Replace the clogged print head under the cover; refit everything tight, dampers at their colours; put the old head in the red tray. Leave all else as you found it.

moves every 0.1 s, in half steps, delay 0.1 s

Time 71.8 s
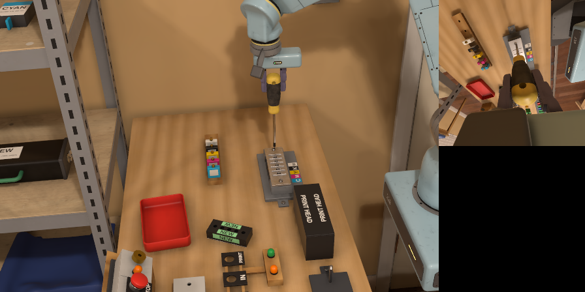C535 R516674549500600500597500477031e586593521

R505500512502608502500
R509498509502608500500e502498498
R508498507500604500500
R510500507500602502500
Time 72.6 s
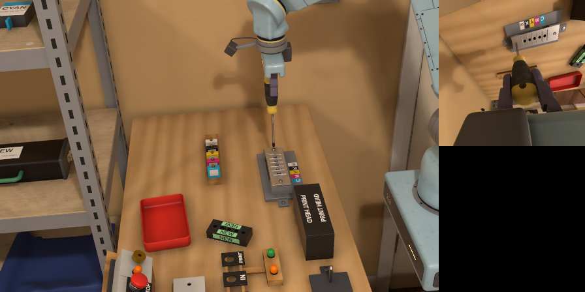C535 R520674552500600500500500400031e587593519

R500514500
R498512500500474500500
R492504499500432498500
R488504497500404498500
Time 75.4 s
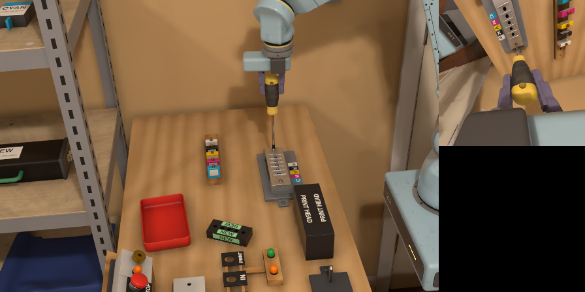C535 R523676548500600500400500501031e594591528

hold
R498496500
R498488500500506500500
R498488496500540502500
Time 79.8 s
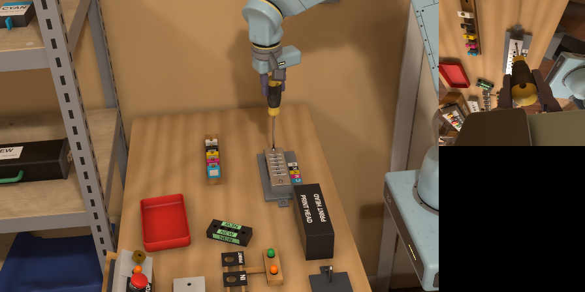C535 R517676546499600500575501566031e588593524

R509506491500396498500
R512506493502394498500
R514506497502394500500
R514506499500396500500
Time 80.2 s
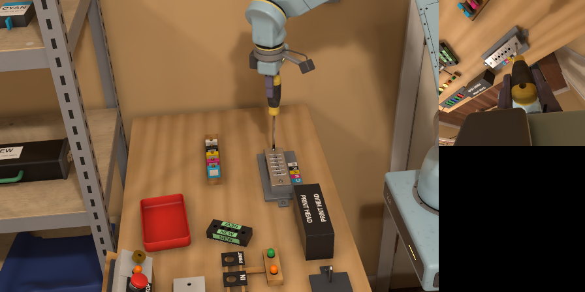C535 R520676545499600500507500600031e591592525

R510506501500400498500
R510506503502400498500
R510506505500398500500
R510506507500400500500
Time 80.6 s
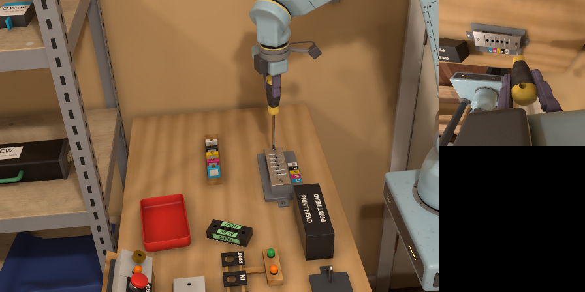C535 R522676546500600500445500584031e593592526

R507506510500400500500
R507506510500400500500
R505506512500400500500
R503506510500408500500
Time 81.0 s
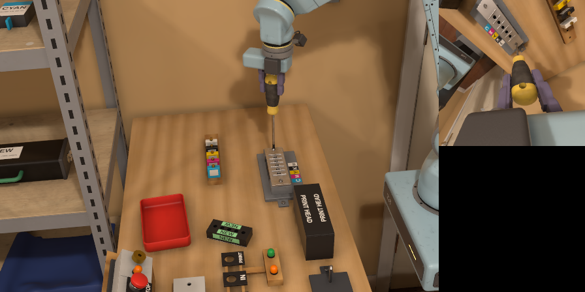C535 R523676548500600500403500525031e594591528

R501506508500446500500
R498506502500480500500
hold
hold
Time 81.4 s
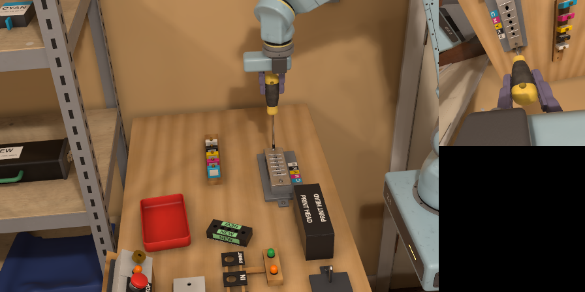C535 R523676548500600500400500501031e594592528

R500496500
R500488500500506502500
R498488496500542502500
R497494490500578500500
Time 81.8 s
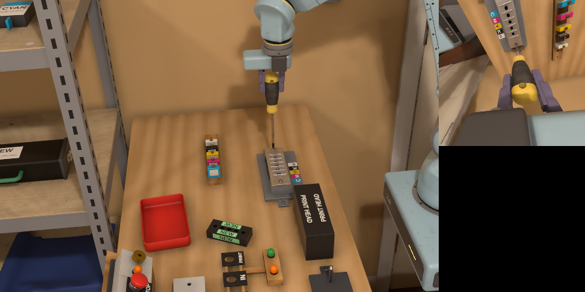C535 R523674548500600500402500522031e595591528

R495500488500594500500
R493500490500598500500
R494500492500600500500
R492500495502598500500
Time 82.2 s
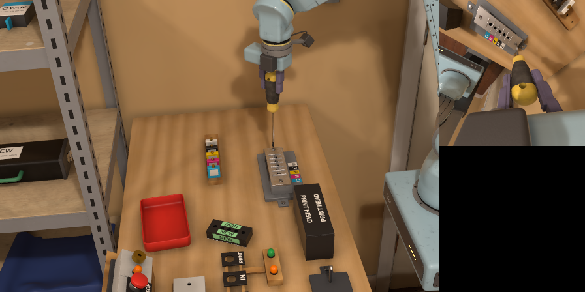C535 R522674546500600500443500582031e594591526

R490500495502600500500
R488500495500598500500
R488500499500598500500
R490498501500598502500
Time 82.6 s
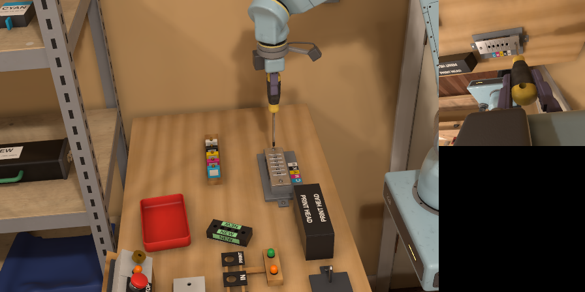C535 R519674545500600500504500600031e591592525

R490500503500602502500
R490500505500604500500
R489500509500604500500
R491500511500604500500
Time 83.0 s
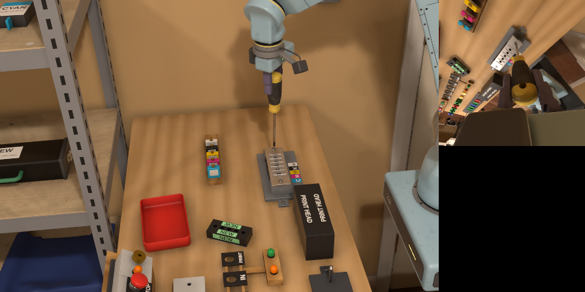C535 R517674547500600500579500561031e589593524

R495500510500602500500
R497500510500602500500
R499500512500606500500
R501500512500606502500
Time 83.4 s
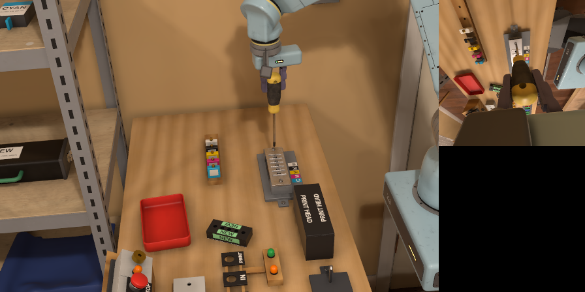C535 R516674549500600500599500487031e587593523

R505500512502608502500
R507500510502604500500
R506500508500604500500e502500500
R508500507500604502500
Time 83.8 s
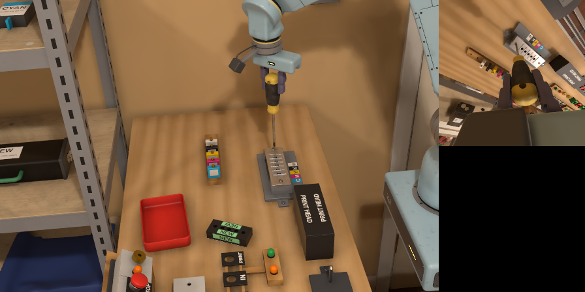C535 R517674551500600500568500427031e587593522

R512498507500602502500
R512498503500602502500
R510500501500582500500
R504502502500540500500
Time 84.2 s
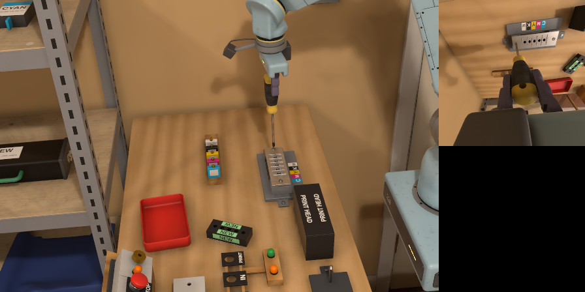C535 R520674552500600500504500400031e588593521

R500506500
R500512500
R498512498500476500500
R492508499500434500500
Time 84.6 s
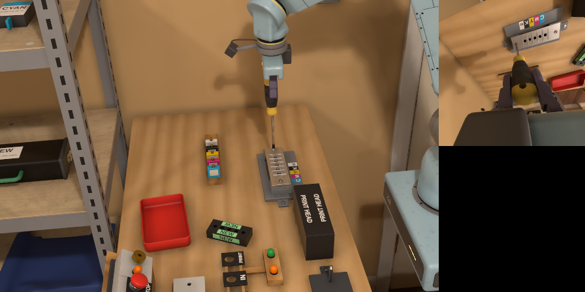C535 R519676552500600500506500400031e587593521

R490506497500406498500
R490506495498398498500
R490506493498394498500
R491506491500390498500
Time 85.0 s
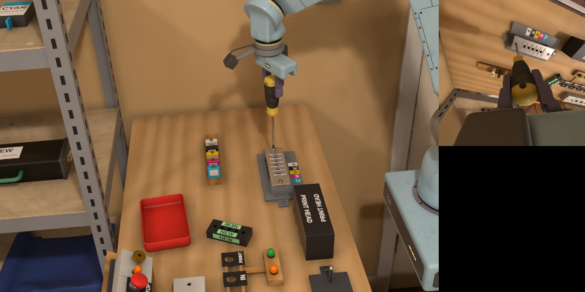C535 R517676551499600500570501429031e587593523

R493506488500388498500
R497506488500390498500
R499506488500390498500
R501506488500394498500
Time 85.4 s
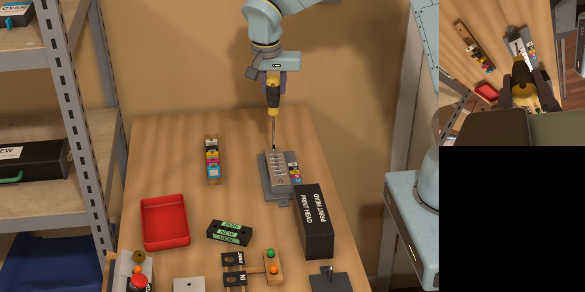C535 R516676548499600500600501504031e587593524

R503506488500394498500
R505506490500396498500
R507506492500396498500
R510506493500396498500
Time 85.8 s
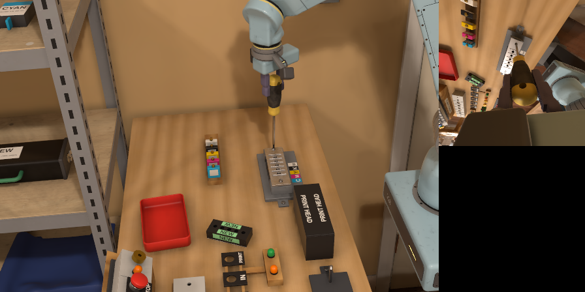C535 R517676546500600500562501579031e589593525

R512506495500394498500
R512506497500396498500
R512506499502396498500
R512506501502400500500
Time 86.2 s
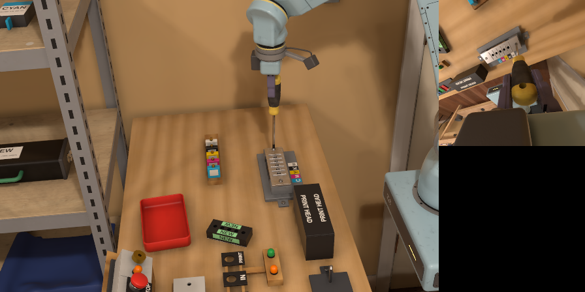C535 R520676545500600500498500600031e591592526

R512506503500400500500
R510504505500400500500
R508506507502400500500
R509506509500400500500
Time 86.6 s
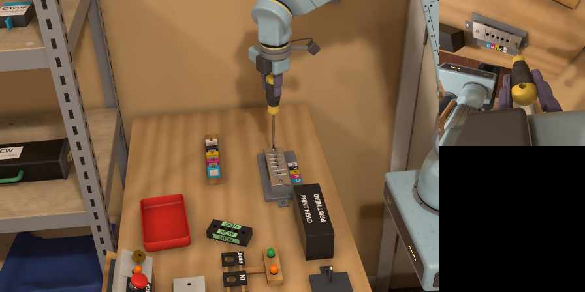C535 R522676546500600500431500572031e593592527

R507504512500400500500
R503506512500400500500
R503506510500410500500
R500506506500446500500
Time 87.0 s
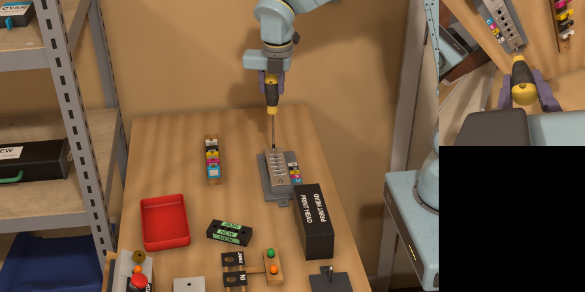C535 R523676548500600500400500510031e594592529

hold
R498506502500496500500
hold
hold
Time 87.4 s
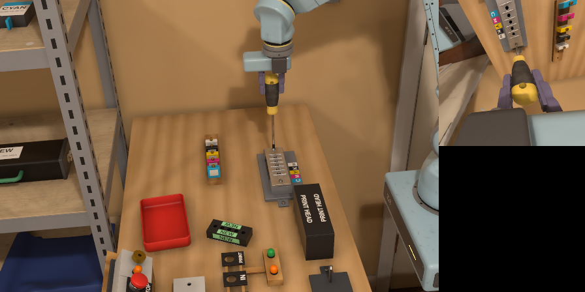C535 R523676548500600500400500501031e594592529

R500496500
R500488500500506500500
R498488496500540502500
R498494492500578502500
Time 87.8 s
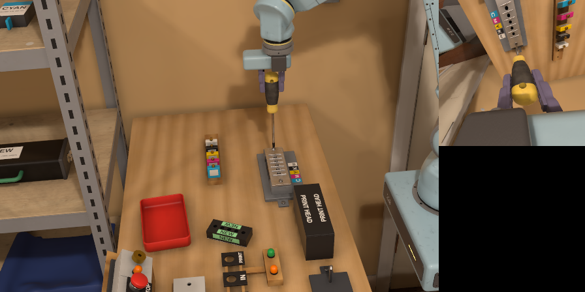C535 R523674548500600500401500514031e595591528

R495500488500594500500
R495500490502596500500
R491500491502600500500
R492500493500598500500
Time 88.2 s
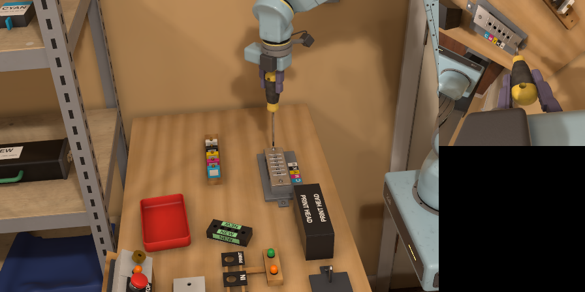C535 R522674546500600500435500576031e594591527

R490500495500598500500
R490500497500600500500
R488500499500598500500
R488500501500598502500
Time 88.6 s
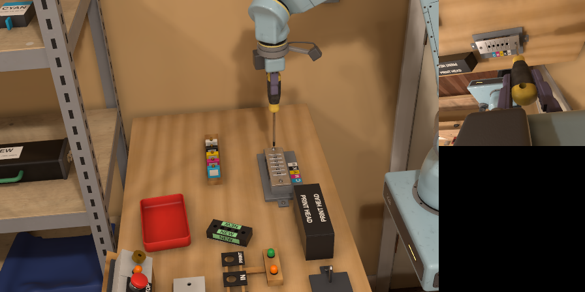C535 R519674545500600500513500599031e592592526

R488500503502600502500
R490500505500604500500
R491500509500604500500
R493500510500602500500
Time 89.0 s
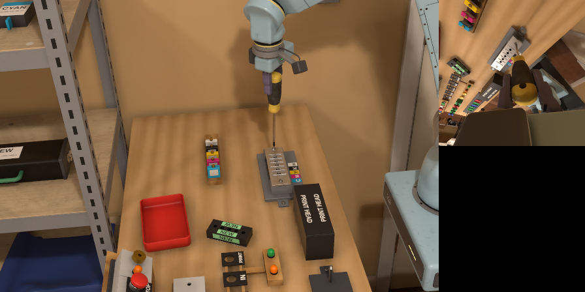C535 R517674546500600500573500568031e589593525

R495500510500602500500
R497500510500606500500
R499498512500606502500
R501498512500606502500e498500502
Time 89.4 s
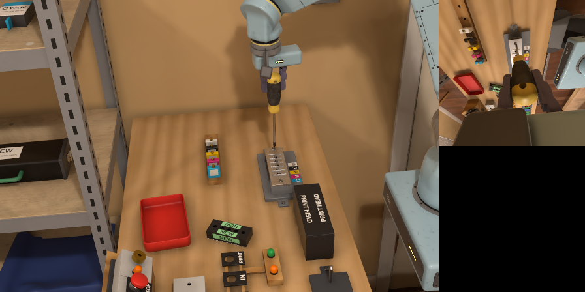C535 R516674549500600500600500497031e588593524

R503500512500606500500
R507500512500604500500
R508500507502604500500
R510500507502602500500
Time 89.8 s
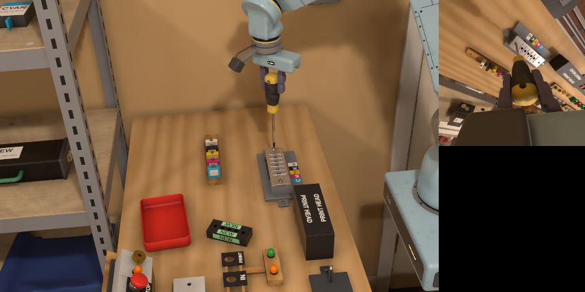C535 R517674551500600500569500427031e587593523

R510500507500604502500
R510498505500604502500
R510500501500582502500
R504502500500542500500
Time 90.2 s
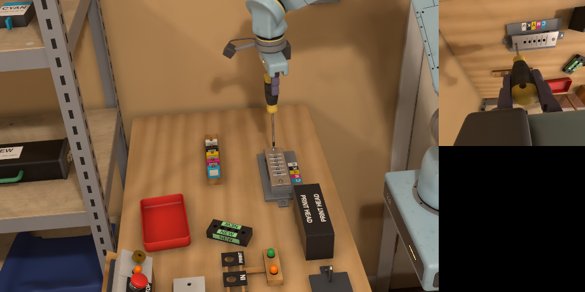C535 R520674552500600500504500400031e588593521

R502506500
R500512500
R498512500500476500500
R492506499500434500500
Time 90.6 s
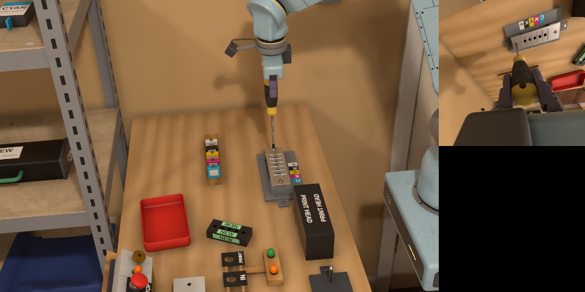C535 R519676552500600500506500400031e588593521

R490506497500406498500
R488506495500396498500
R490506493498392498500
R491506491498390498500
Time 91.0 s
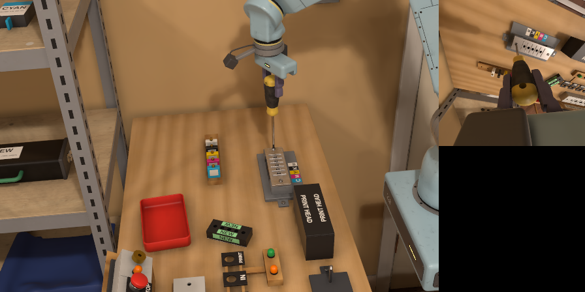C535 R517675551500600500572500430031e587593523

R495506488500392498500
R497506486500392498500
R499506488500392498500
R501506488500392498500
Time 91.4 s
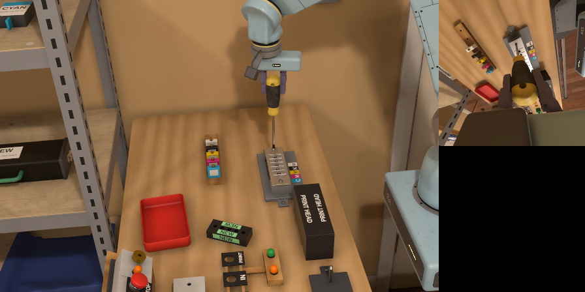C535 R516675548499600500600501503031e587593524

R503506488500394498500
R505506490500394498500
R507506490500392498500
R510506493500396498500
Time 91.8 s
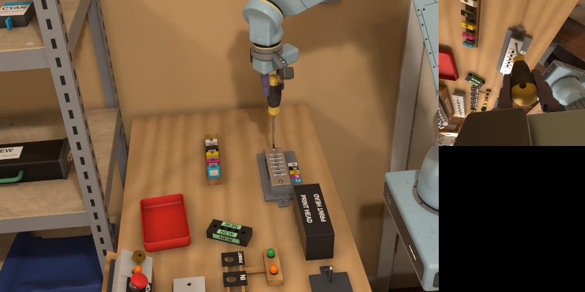C535 R517675546500600500568500574031e589593525

R512506495500396498500
R512506497500398498500
R512506499500400500500
R512506501502398500500
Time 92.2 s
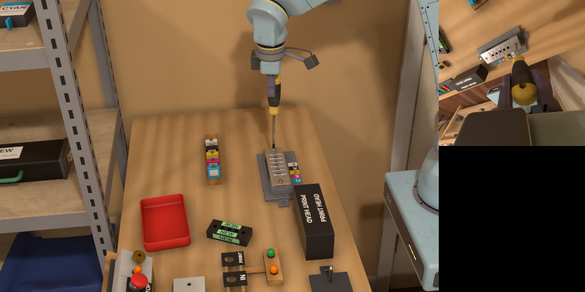C535 R520675545500600499499501600031e591592526

R512506503502400500500
R510506505500400500500
R508504507500400500500
R509504509502398500500
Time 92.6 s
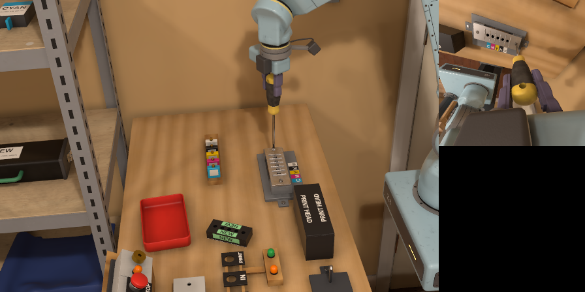C535 R522675546500600499432500573031e594592527

R507506510502398500500
R505506512500400500500
R501504512500400500500
R499504512500400500500
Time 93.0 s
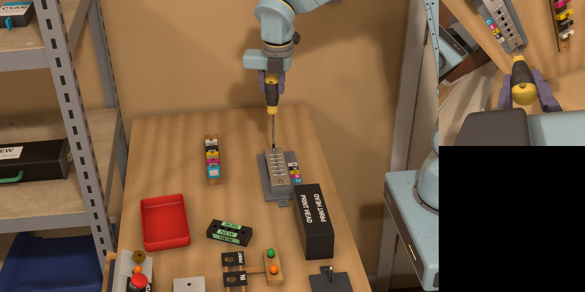C535 R523675548500600500400500506031e595591529

R497506512500400500500
R495506512500402500500
R497506508500434500500
R498506502500472500500
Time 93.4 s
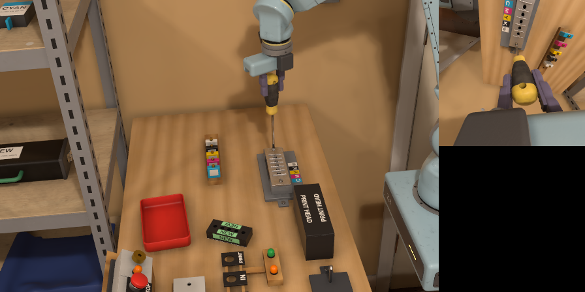C535 R523675550500600500416500445031e594592531

hold
hold
R498486500
R500470498500506500500
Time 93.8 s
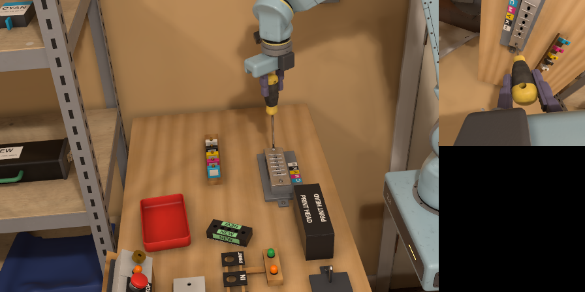C535 R522674550500600500418500443031e594592531

R503474490500540502500
R503488482500576502500
R502498476500590500500
R502498472500594500500
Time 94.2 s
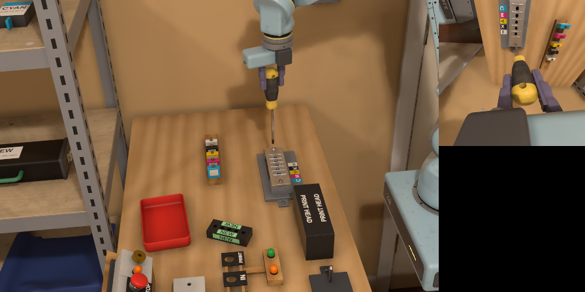C535 R523671547500600500401500487031e596591528

R500498470500592500500
R498498470500590500500
R498498466500590500500
R496498466502590500500
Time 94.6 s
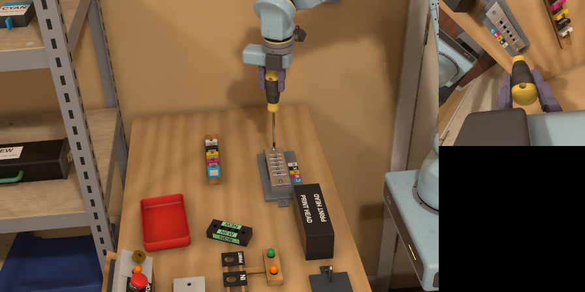C535 R523670539500600500419500559031e597591525

R494498466502588500500
R492498466500590500500
R494496468500590502500
R492498470500590502500
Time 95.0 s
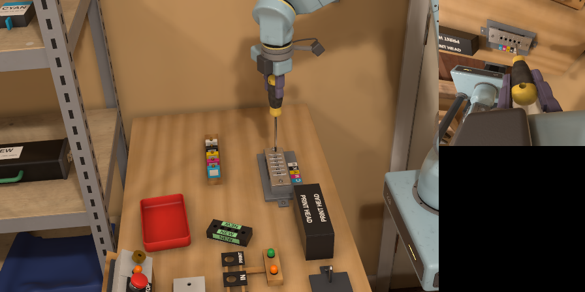C535 R521670533500600500466500594031e597590523

R492498470500590500500
R490498473500594500500
R490498473500594500500
R493496476500592500500
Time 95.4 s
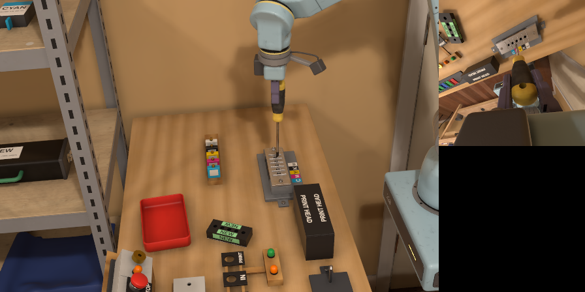C535 R520670527500600500533500594031e595591521

R493496480500592500500
R493498482500594502500
R493498484500596502500e496500500
R497498486500594500500e498500502
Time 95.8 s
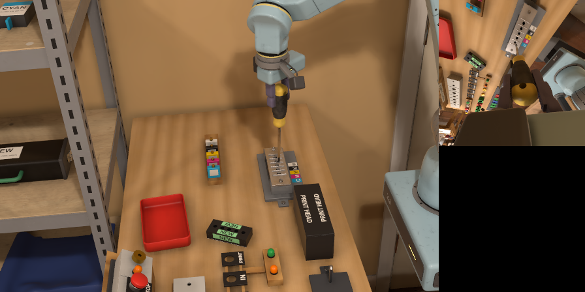C535 R518669523500600500586500550031e595591520

R499498490500596500500
R499498490500598500500
R502498494500596502500
R504498496500596502500
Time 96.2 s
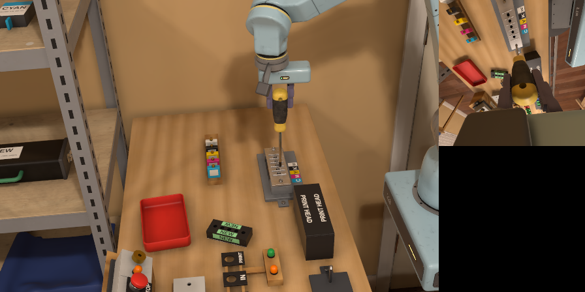C535 R518669521500600500598500479031e595591519

R506498498500598502500
R508498499500602500500
R510500501498600500500
R510500501500598502500
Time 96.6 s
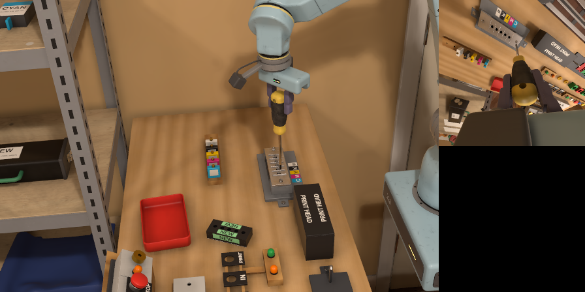C535 R520668521500600500558500419031e596590518

R506500502500572502500
R502498500500530500500
hold
hold
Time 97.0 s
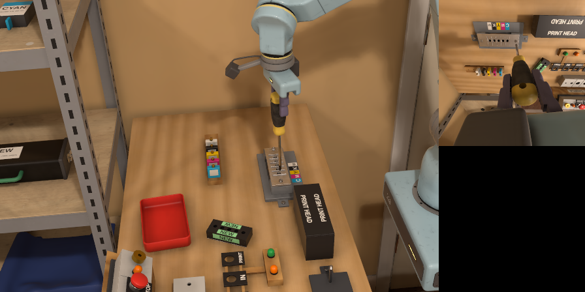C535 R521668521500600500529500404031e597590518

hold
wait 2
R502520500
R502536500
R500532500
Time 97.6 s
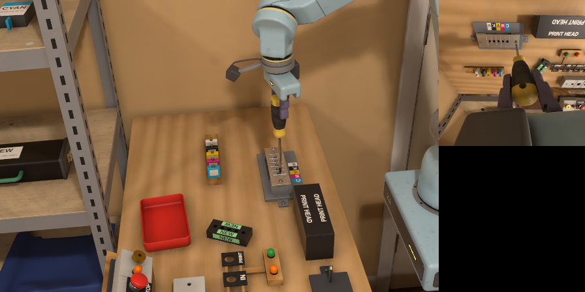C535 R521672521500600500529500404031e596591518

R500522500
R502518500
R500518500500494500500
R496512498498458500500
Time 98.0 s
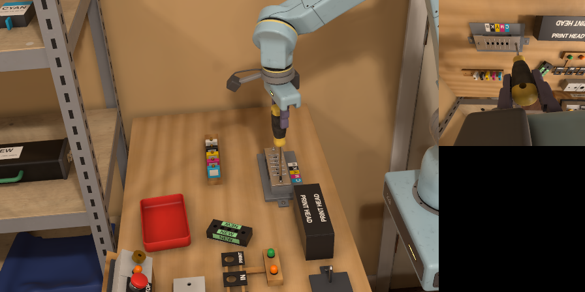C535 R521676521500600500531500405031e594591518

R492512495498418498500
R489510491500400498500
R491510489500394500500
R493510488498394498500
